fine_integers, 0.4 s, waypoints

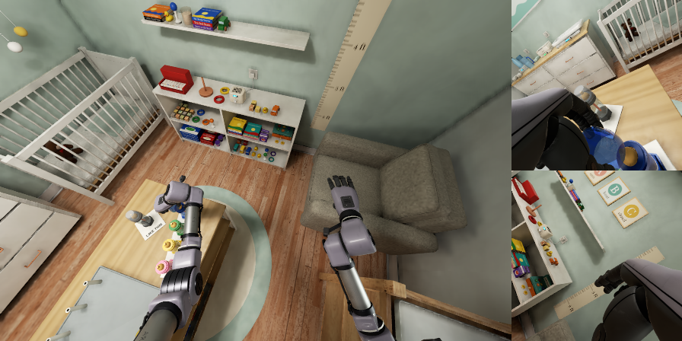R 409 -369 1163, 42 -38 -82, 89 2 45, 96, tips 15 -12 123, 26 105 124, 5 106 125, -16 106 122, -40 102 103. L 551 334 1002, -1 0 -100, -15 -99 0, 43, tips 15 -16 124, 23 -74 125, 5 -74 125, -12 -42 56, -28 -39 52. Base. Camera 225 -13 1800, 48 -9 -87, -19 -98 0
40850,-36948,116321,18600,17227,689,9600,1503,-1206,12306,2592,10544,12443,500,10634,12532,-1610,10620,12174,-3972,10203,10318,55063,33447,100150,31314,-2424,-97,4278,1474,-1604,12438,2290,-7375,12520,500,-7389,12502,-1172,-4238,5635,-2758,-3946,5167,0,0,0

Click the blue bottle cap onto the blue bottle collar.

40746,-36870,116327,18798,17204,677,9600,1499,-1201,12307,2592,10539,12445,500,10631,12533,-1610,10615,12175,-3972,10200,10320,56399,32984,99150,31298,-2499,-63,2814,1854,-5087,11435,2210,-5698,12145,500,-5778,11921,-1148,-4161,5687,-2718,-3876,5225,43,-29,2
